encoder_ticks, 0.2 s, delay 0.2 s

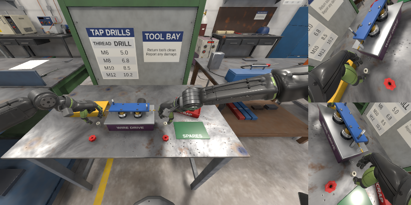R joints 118 33 -126 115 70 -38 59, 471 -60 898, 0 0 -100, 82 58 0, 36, tips 15 21 124, 23 72 125, 6 72 126, -10 40 67, -22 39 59. L joints 87 77 -86 109 91 -53 -3, 471 313 900, 1 -1 -100, -83 56 -1, 35, tips 15 -22 124, 24 -72 125, 6 -72 125, -10 -40 66, -21 -39 60. Torso joints 340. Base. Head 0 40. Camera 107 2 1318, 77 0 -64, 0 -100 0
3394,2422,619,3355,2842,1620,2722,36,15,21,124,23,72,125,6,72,126,-10,40,67,-22,39,59,3032,2920,1064,3288,3081,1446,2019,35,15,-22,124,24,-72,125,6,-72,125,-10,-40,66,-21,-39,60,340,0,0,2048,2048,2503

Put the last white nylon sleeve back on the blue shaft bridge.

3341,2422,616,3350,2762,1624,2764,27,15,25,124,23,68,125,6,66,125,-10,40,67,-21,39,59,2989,2918,1047,3286,3052,1498,2020,26,15,-26,124,24,-67,125,6,-67,125,-10,-40,66,-21,-40,59,340,0,0,2048,2048,2503
